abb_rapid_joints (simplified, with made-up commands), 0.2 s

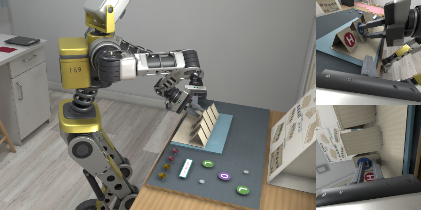R joints 90 -4 -131 98 -133 101 56, 463 -77 64, 73 -50 -46, -41 22 -88, 23. L joints 54 20 -62 50 -59 81 -100, 476 30 40, -33 -84 -44, -93 37 -2, 0. Torso joints 388. Base. Camera -120 -1441 817, 24 86 -44, 97 -26 3
T_ROB_R: MoveAbsJ [90.4,-3.6,-131.4,98.2,-133.4,101.1,56.5], v10, fine, tool0;
T_ROB_R: g_MoveTo 23.1;
T_ROB_L: MoveAbsJ [53.8,20.0,-62.4,49.9,-59.0,81.5,-100.1], v10, fine, tool0;
T_ROB_L: g_MoveTo 0.0;
Set_torso [388.3];
Set_base [0.0,0.0,0.0];

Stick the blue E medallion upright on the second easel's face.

T_ROB_R: MoveAbsJ [91.2,-3.3,-130.1,99.7,-132.0,101.6,56.1], v40, fine, tool0;
T_ROB_R: g_MoveTo 22.7;
T_ROB_L: MoveAbsJ [53.5,19.7,-63.3,49.1,-60.5,80.9,-100.1], v80, fine, tool0;
Set_torso [387.3];
Set_base [-0.1,0.1,0.0];
